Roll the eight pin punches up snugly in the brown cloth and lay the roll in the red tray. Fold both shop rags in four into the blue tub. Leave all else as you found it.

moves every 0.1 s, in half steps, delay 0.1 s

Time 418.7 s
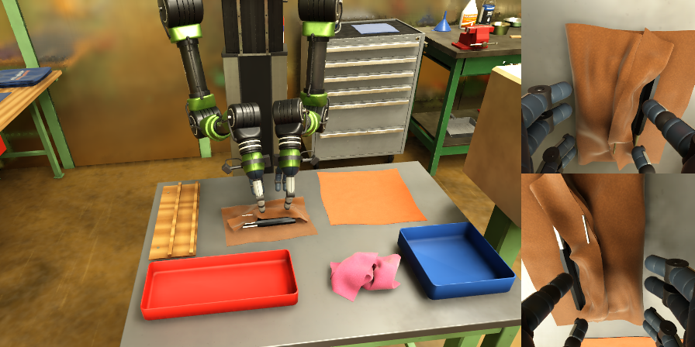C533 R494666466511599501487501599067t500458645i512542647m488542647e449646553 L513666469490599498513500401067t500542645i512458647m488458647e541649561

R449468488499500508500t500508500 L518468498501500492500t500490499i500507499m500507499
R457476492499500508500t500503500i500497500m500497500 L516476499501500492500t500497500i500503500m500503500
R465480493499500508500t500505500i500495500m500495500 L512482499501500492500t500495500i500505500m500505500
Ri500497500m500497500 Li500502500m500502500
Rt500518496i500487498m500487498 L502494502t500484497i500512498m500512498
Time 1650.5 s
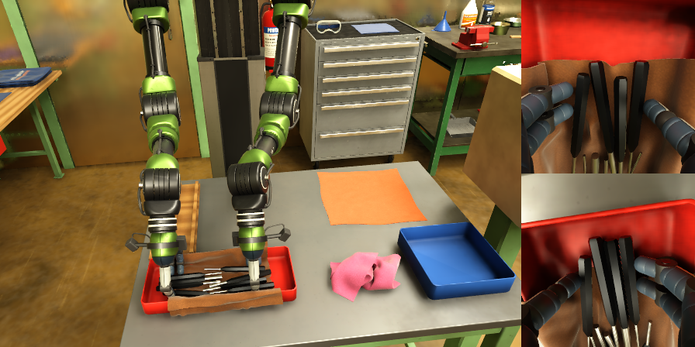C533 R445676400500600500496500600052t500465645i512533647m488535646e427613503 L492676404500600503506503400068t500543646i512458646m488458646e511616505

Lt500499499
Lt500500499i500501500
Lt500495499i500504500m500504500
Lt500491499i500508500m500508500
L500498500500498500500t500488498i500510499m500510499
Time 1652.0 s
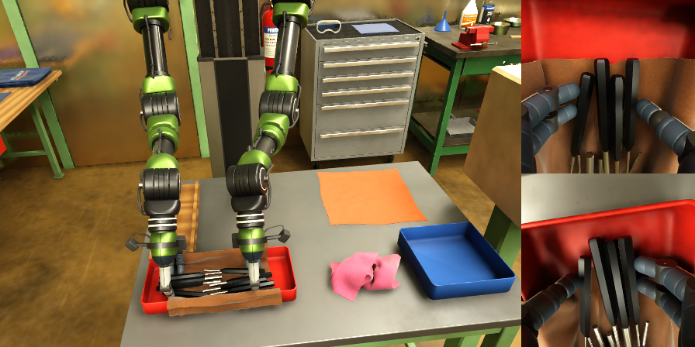C533 R445676400500600500496500600052t500465645i512533647m488535646e427613503 L492676403499600503508503400055t500536645i512465646m488462647e510615504

Lt500492499i500507499m500509499
Lm500508499
Lt500493499
hold
hold
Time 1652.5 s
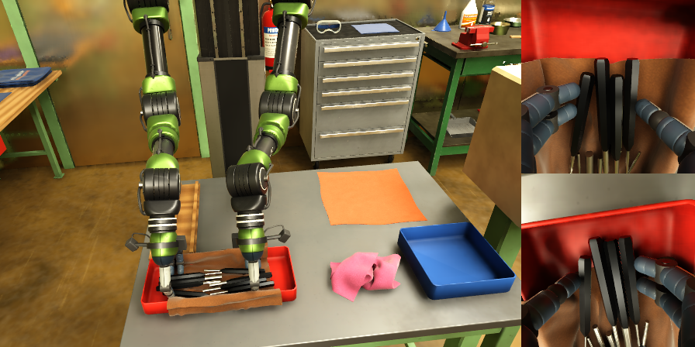C533 R445676400500600500496500600052t500465645i512533647m488535646e427613503 L492676403500600503508503400054t500535645i512465646m488462647e510615504

hold
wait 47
Rt500505500
hold
hold
hold
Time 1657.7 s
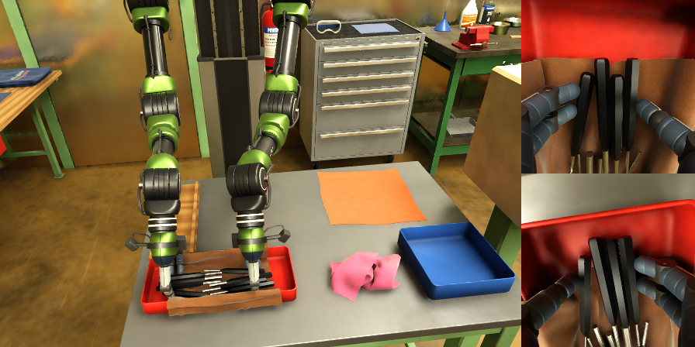C533 R445676400500600500496500600052t500464645i512533647m488535646e427613503 L492676403500600503508503400054t500535645i512465646m488462647e510615504

hold
hold
hold
hold
hold
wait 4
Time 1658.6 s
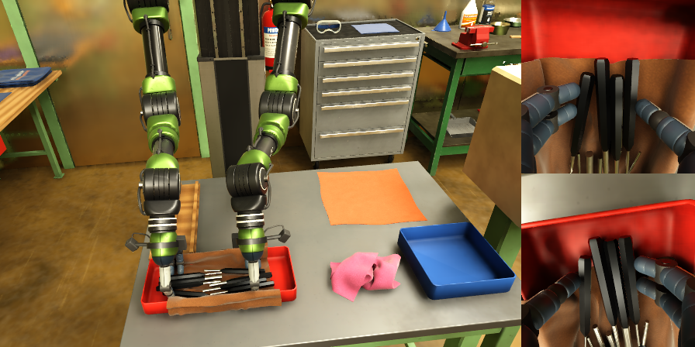C533 R445676400500600500496500600052t500464645i512533647m488535646e427613503 L492676403500600503508503400054t500535645i512465646m488462647e510615504

hold
hold
hold
Lt500496500i500503500m500505500
hold
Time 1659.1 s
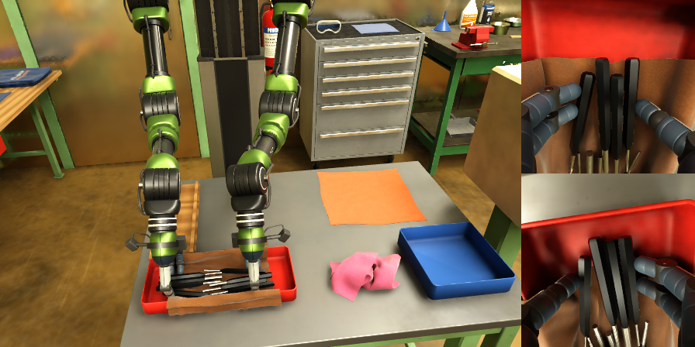C533 R445676400500600500496500600052t500464645i512533647m488535646e427613503 L492676403500600503508503400053t500535645i512466646m488463646e510615504

hold
hold
hold
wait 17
Lt500495499
hold
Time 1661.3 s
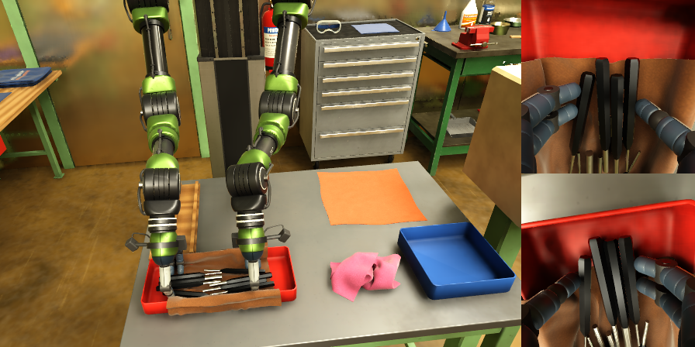C533 R445676400500600500496500600052t500464645i512533647m488535646e427613503 L492676403499600503508503400054t500535645i512466646m488463646e510615503

hold
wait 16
L502502502
L504502504
L508500503
L512500505
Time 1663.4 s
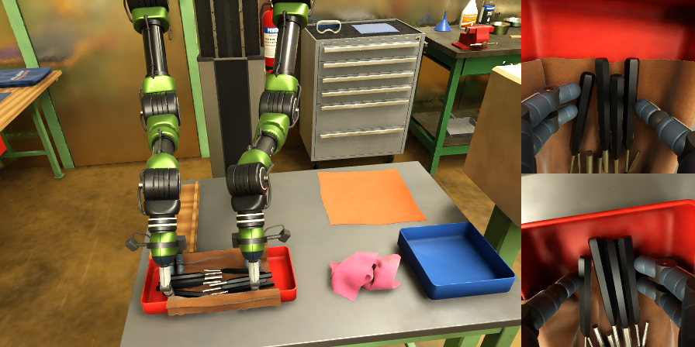C533 R445676400500600500496500600052t500464645i512533647m488535646e427613503 L492676403499600503508503400054t500535645i512465646m488463647e510615503

L516500505
L520500504i500504500
R498500502 L520500504t500495500i500505500m500505500
R496500502 L520500504
R492500503 L518500504
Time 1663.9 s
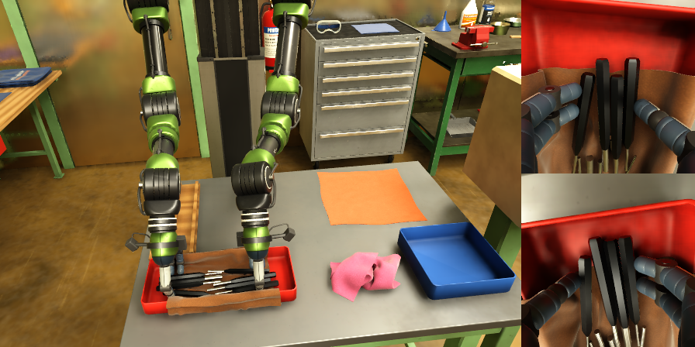C533 R445676400500600500496500600052t500465645i512533647m488535646e427613503 L495675403499600502508502400051t500534645i512467647m488464647e511616504

R488500501 L518502504t500495499i500504499
R486500501 L519502506
R486500501t500505499 L519502506
R490500501 L519504506
R492500501t500505499i500496499m500495499 L518502504t500496500i500505500m500504500
